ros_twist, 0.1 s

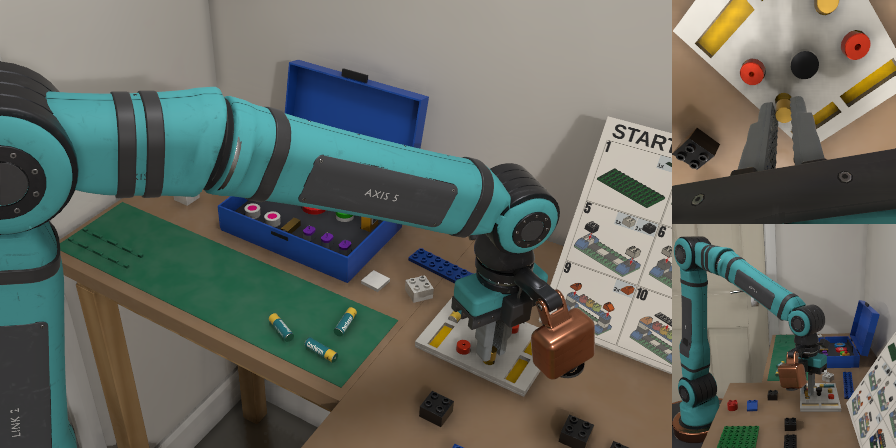R 547 -369 818, 0 0 -100, 87 -49 0, 13. Camera -196 -624 1582, 67 45 -59, 56 -83 0

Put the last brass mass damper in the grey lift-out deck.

twist: {linear: {x: -0.004, y: 0.000, z: -0.015}, angular: {x: 0.00, y: 0.00, z: 0.00}}
gripper: {position: 0.008}
